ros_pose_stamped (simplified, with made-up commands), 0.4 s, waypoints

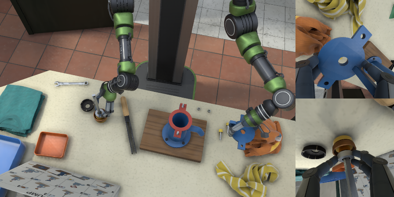R 522 -247 58, 53 -32 -78, 63 77 12, 30, tips 0 -23 144, 12 26 146, -12 22 145. L 550 371 161, 12 -17 -98, 48 -85 20, 66, tips 0 43 143, 12 -41 145, -12 -39 145. Camera 1038 63 1277, -45 -8 -89, -18 98 1
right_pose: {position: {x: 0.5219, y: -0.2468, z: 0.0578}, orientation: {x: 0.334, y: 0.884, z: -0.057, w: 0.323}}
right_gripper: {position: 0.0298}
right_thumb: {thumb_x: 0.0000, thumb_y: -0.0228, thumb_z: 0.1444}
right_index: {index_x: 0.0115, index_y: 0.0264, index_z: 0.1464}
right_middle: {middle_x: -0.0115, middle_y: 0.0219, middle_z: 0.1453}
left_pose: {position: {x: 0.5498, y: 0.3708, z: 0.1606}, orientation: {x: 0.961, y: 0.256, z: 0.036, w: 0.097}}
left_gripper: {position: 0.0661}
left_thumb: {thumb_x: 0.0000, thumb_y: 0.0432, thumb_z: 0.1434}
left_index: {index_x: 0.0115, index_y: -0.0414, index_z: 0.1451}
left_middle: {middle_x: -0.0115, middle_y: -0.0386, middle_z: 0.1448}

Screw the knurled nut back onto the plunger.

right_pose: {position: {x: 0.5213, y: -0.2459, z: 0.0571}, orientation: {x: 0.532, y: 0.782, z: -0.140, w: 0.293}}
right_gripper: {position: 0.0149}
right_thumb: {thumb_x: 0.0000, thumb_y: -0.0106, thumb_z: 0.1403}
right_index: {index_x: 0.0115, index_y: 0.0076, index_z: 0.1404}
right_middle: {middle_x: -0.0115, middle_y: 0.0172, middle_z: 0.1453}
left_pose: {position: {x: 0.5511, y: 0.3703, z: 0.1620}, orientation: {x: 0.961, y: 0.255, z: 0.036, w: 0.096}}
left_gripper: {position: 0.0514}
left_thumb: {thumb_x: 0.0000, thumb_y: 0.0141, thumb_z: 0.1373}
left_index: {index_x: 0.0115, index_y: -0.0206, index_z: 0.1427}
left_middle: {middle_x: -0.0115, middle_y: -0.0243, middle_z: 0.1436}
